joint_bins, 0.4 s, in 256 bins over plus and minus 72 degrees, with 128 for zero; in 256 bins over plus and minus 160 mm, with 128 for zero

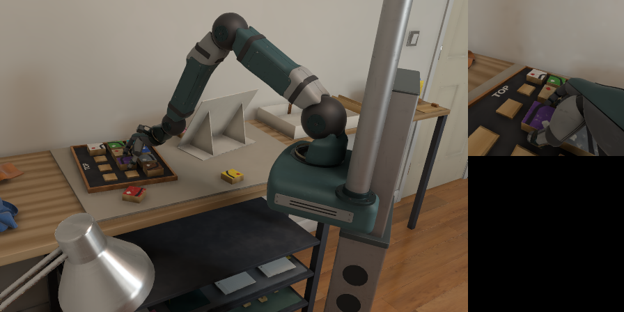R joints 10 53 102 -25 43, 695 -79 40, 38 35 -86, 73 -68 4, 39, tips 15 10 124, 15 82 126, 7 45 62. Torso joints 660. Base. Camera -82 1109 708, 29 -86 -41, -93 -35 8

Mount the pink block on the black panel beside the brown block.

128 125 129 129 128 106 128 127 128 128 131 128 128 127 133 128 128 128 128
